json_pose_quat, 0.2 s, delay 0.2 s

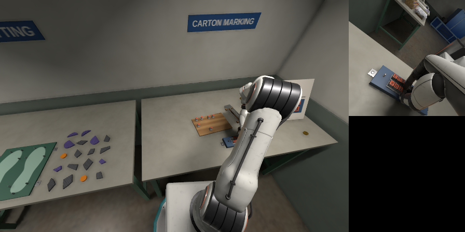R 446 -315 44, 1 7 -100, -100 -9 -1, 2, tips 21 49 177, 23 79 178, 9 64 89, -14 61 79, -31 60 72. Base. Camera 21 151 729, 67 -3 -74, -5 -100 0
{"arm": {"position": [0.446, -0.315, 0.044], "rotation": [0.027, -0.739, 0.673, 0.020], "gripper": 0.002, "thumb": [0.021, 0.049, 0.177], "index": [0.023, 0.079, 0.178], "middle": [0.009, 0.064, 0.089], "ring": [-0.014, 0.061, 0.079], "little": [-0.031, 0.060, 0.072]}, "base": [0.000, 0.000, 0.000]}

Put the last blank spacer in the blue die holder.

{"arm": {"position": [0.446, -0.315, 0.045], "gripper": 0.007, "thumb": [0.021, 0.045, 0.177], "index": [0.022, 0.083, 0.178], "middle": [0.009, 0.064, 0.090], "ring": [-0.015, 0.061, 0.079]}}
